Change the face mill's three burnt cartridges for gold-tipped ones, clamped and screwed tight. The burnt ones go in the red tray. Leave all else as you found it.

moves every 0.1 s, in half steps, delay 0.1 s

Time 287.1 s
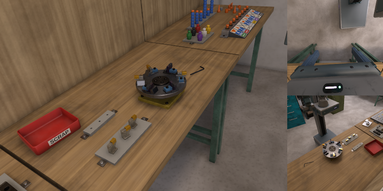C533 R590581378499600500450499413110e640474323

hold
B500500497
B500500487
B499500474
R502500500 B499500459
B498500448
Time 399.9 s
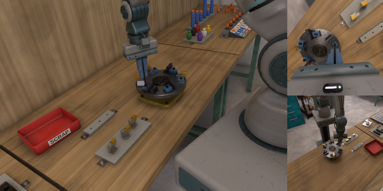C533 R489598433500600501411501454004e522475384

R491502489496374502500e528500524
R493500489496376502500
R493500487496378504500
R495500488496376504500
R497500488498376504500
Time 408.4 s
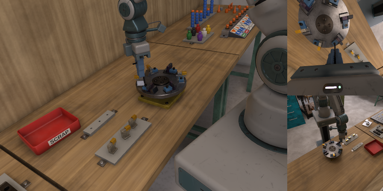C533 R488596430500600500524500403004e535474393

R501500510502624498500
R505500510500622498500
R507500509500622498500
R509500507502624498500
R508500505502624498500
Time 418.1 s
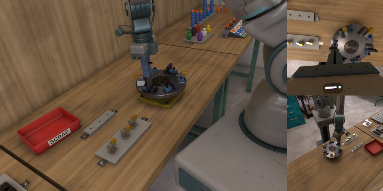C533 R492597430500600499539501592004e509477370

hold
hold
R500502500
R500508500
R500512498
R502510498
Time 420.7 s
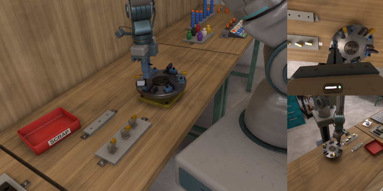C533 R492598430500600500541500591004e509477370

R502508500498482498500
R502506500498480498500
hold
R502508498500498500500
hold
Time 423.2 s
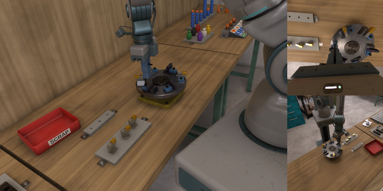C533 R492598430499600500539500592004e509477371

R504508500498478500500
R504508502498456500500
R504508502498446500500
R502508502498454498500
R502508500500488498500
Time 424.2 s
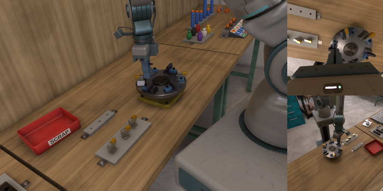C533 R492598430499600501533500594004e509477371

R500506496498556498500
R500506496498548498500
R502506498498512498500
R504506500500472498500
R506506502498450498500
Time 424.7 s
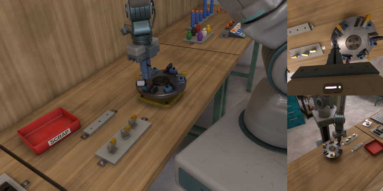C533 R492598429499600500565501576004e506479368

R506506502498450498500
R504506502498468498500
hold
hold
R502492498
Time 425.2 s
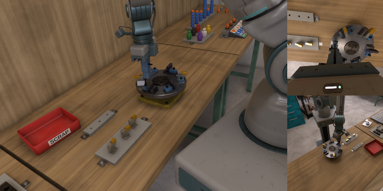C533 R492598430499600500539500592004e509477371

R502476498
R502466500
R500468500500498500500
R500482502
R500492500
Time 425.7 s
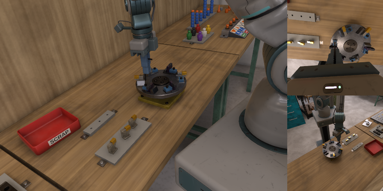C533 R492593430500600500538500592004e511475368

R500496500
hold
hold
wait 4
R500514500
R500526500
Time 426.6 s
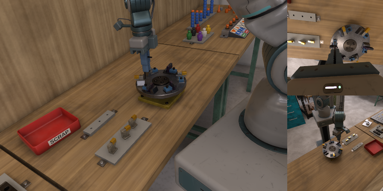C533 R492591430500600500538500592004e511474368

R500528500500502500500
R500520500
R500510500
R500504500
R500502500
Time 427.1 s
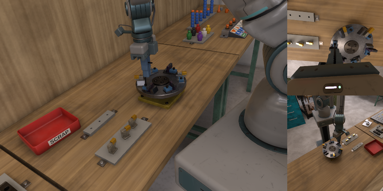C533 R492597430500600500539500592004e509477370

hold
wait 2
R500500500
R500504500
R500508500
R500512500
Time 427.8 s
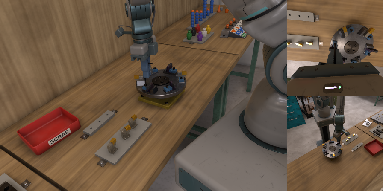C533 R492597430500600500539500592004e509477370

R502510500
hold
hold
R502504504498450500500
R501504508498402500500
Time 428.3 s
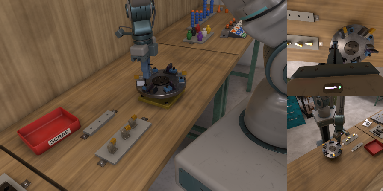C533 R492598430500600500537500593004e509478371

R501502510498376502500
R499502512498374502500
R495502510498374502500
R493502509498374502500
R491502507498374502500
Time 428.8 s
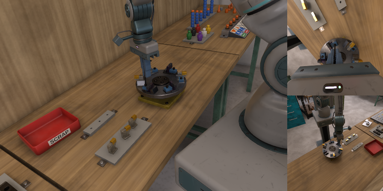C533 R492598433500600500436500576004e516475379

R490502505498374502500
R490502503498374502500
R490502501498374502500
R490502497498374502500
R490502495500374502500
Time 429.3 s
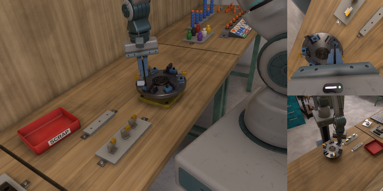C533 R490598434500600500403500476004e524475386

R491502493500374502500
R493502491498374502500
R495502492498374502500
R497500490498376502500
R501500490500376502500
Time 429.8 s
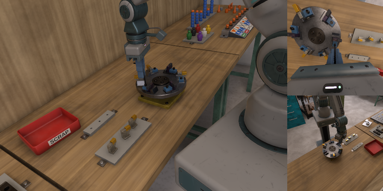C533 R488598432500600500479500402004e531475393

R503500490500376502500
R505500490498374502500
R505500492498374502500
R506500495500376502500
R508498495500376504500
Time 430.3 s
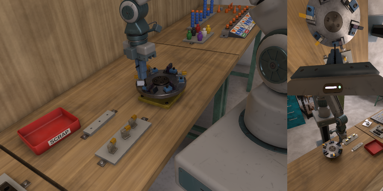C533 R489598430500600500578500438004e540476399

R510498497500376504500
R510498499500384502500
R506500500500426502500
R502500500500470500500
hold
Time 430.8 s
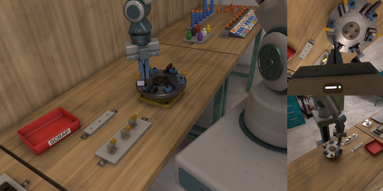C533 R491598429500600500598500520004e549478405

hold
hold
R500494500500506500500
R498486500500512500500
R490466495500520500500
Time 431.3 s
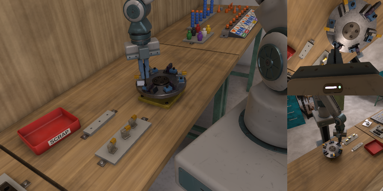C533 R491597429500600500598500519004e550478405

R475452486500530500500
R446462469500556498500
R419484455500582498500
R406498450500596498500
R404500448500598498500
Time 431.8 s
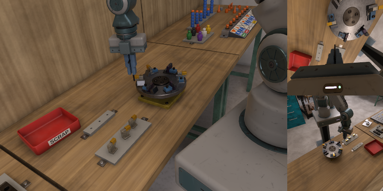C533 R479590422500600500596500471004e543474398

R406500446502600498500
R404502446502600498500
R404502446502600500500
R406504448500598500500
R408516450502596500500
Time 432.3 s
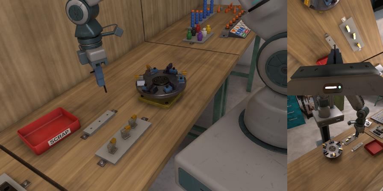C533 R454590408500600500539500408004e521477388

R416536453502590500500
R441566467500564500500
R469588483500534500500
R490588495500514500500
R498570498
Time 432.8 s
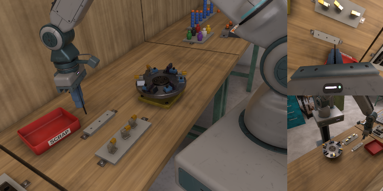C533 R438604399500600500484500401004e503488381

R502548498
R502532500
R502516500
hold
hold
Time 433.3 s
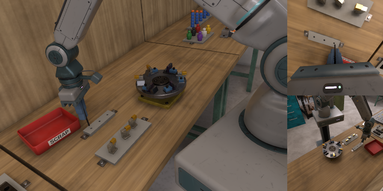C533 R438614399500600500483500402004e498494383

hold
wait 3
R504508502
R508514505
R506516504
R502510504
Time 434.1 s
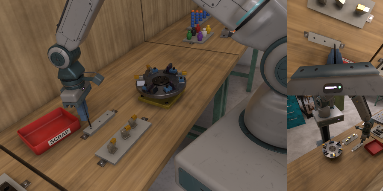C533 R439616399500600500483500402004e498495383

hold
R500500500
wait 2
R498504500
R498506500
R498506500
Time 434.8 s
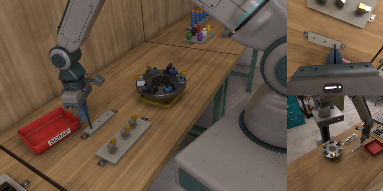C533 R439617400500600500483500402004e497496384

R498504500
R500506500
R500508500
hold
hold
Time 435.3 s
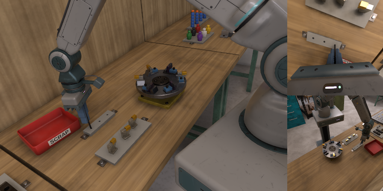C533 R438619400500600500483500402004e496497384

hold
R500504500
R500506500500500500526
hold
R500502500
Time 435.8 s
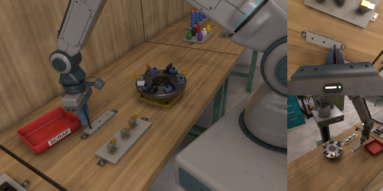C533 R438620400500600500483500402025e496498384

hold
R502494500
R500466500
R500434500
R504408502500508500500
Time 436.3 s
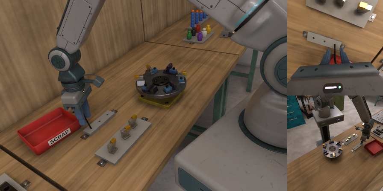C533 R438616400500600500483500402030e497496383

R509400507500520500500
R527426516500550500500
R542462526500582498500
R552488530500600498500
R552496530502602498500
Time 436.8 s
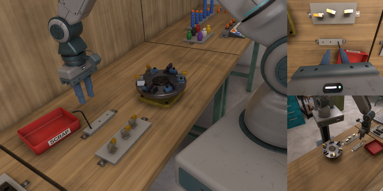C533 R445598403500600500443500418030e506484379

R554500531502602498500
R552500530502602500500
R553500533500602500500
R554500531500602500500
R554500531502602498500e509490493
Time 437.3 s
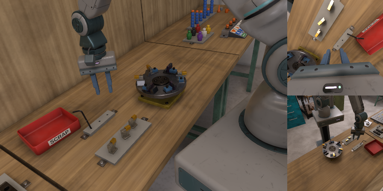C533 R458598411499600500400499495030e509479374

R552500530502602498500
R552500530502602498500
R552500530502602498500
R554500531502602498500
R552498530502602500500
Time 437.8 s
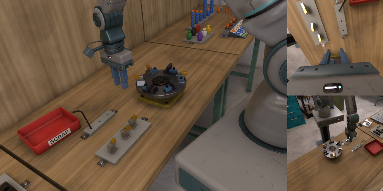C533 R471598419500600500435500576030e510477372

R554498531502602500500
R552500530502602500500
R552502530500602498500
R550502530500600498500
R542506524502582498500
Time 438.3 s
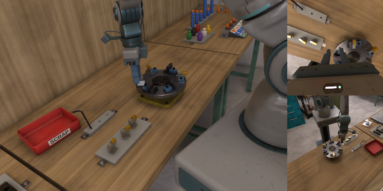C533 R485598427500600500521500598030e509477371

R533512517502560498500
R517518509500532500500
R506522504500512500500
R502516500
hold
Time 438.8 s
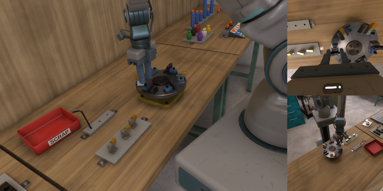C533 R490602430500600500555500583030e506480372

hold
hold
hold
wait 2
R500516500
R500532502500502500500
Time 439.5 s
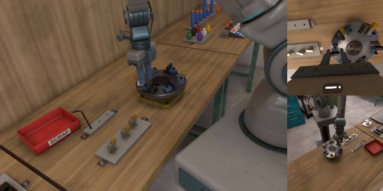C533 R490603430500600500555500584030e506481372

R500538502
R500530502
R500518500
R502506500500500500470
hold
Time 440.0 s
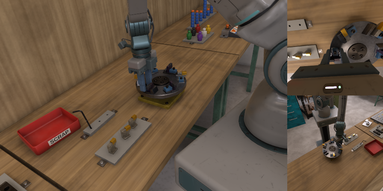C533 R490610431500600500556500583030e503485376

hold
hold
R500500500
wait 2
R500466500
R494436498500498500500
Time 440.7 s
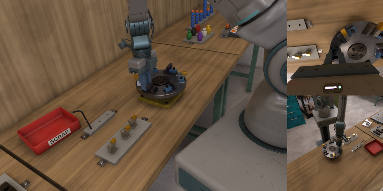C533 R490610431500600500556500583017e503485376

R465432485500482500500
R432454470500462500500
R405478460500448500500
R395494455498444500500
R394502453498442500500
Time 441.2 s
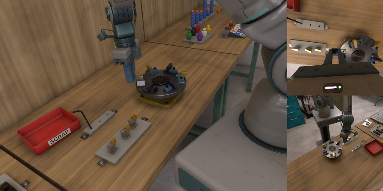C533 R476597424500600500530500595017e505479367

R394508453500442502500
R401530456500446502500
R419556463500456502500
R450586478498472500500
R479602490
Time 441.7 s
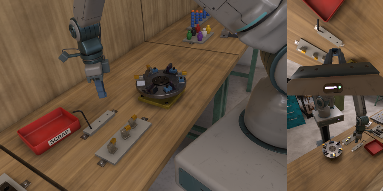C533 R451605413500600500485500599017e496487364

R498592498500498502500
R502568500
R502544500
R502532500500500500500
R502518500
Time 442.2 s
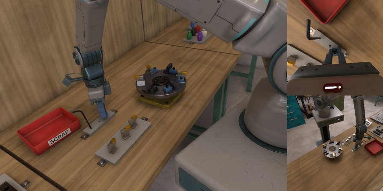C533 R450624412500600500483500599017e488500369

hold
hold
R500498500500500500510
hold
hold
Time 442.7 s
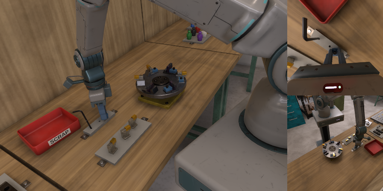C533 R450626412500600500483500598027e487501369

R500500500
R500496500
R500470500
R500440500
R500412500
R504400502500498500497
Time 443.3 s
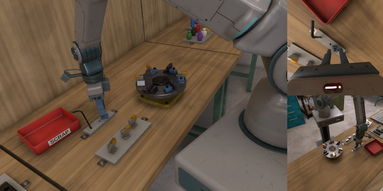C533 R450617412500600500483500598027e489497367

R515402507500490500500
R537416515500480500500
R568450524500464500500
R592482530498452500500
R604498533498446500500
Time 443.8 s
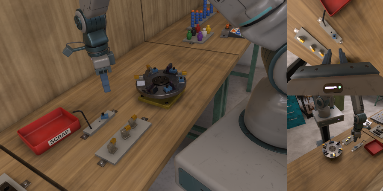C533 R460598416499600500464499593024e501482365

R604500533498444500500
R604500533498444500500
R600500532498446500500
R586502529500454500500
R566504522500462500500
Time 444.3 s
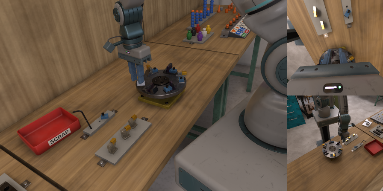C533 R486598425500600500425500566024e516474376

R539512511500478500500
R520518506500490500500
R504514500
hold
R500500500
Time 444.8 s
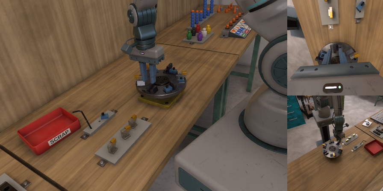C533 R494601427499600500416499555024e521473381

hold
hold
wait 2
R502512500
R502524502
R502530502
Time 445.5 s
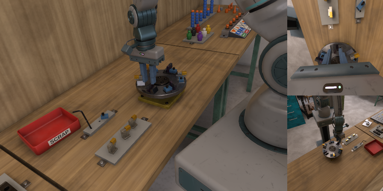C533 R494603427499600500416499555024e520474381

R500526500
R500516500
R500506500498500500476
hold
R500500500500500500500
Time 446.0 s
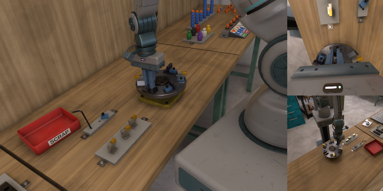C533 R494607428500600499416500555009e518477384

hold
hold
hold
R500466500
R494434500500496500500
R465426489500482500500
